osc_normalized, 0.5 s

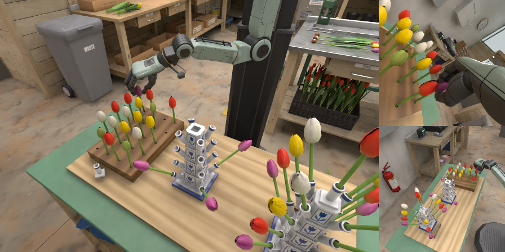R 420 -407 968, 0 -43 -90, 69 -65 31, 23, tips 20 36 148, 30 78 150, 8 77 149, -13 49 73. Camera 1029 113 1431, -68 -32 -66, -41 91 -2

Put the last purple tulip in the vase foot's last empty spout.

[0.004, -0.010, 0.220, -0.005, -0.014, -0.014, 0.87, 0.000, 0.000, 0.000, 0.000, 0.000, 0.000, 0.000, 0.000, 0.000, 0.000, 0.000, 0.000]
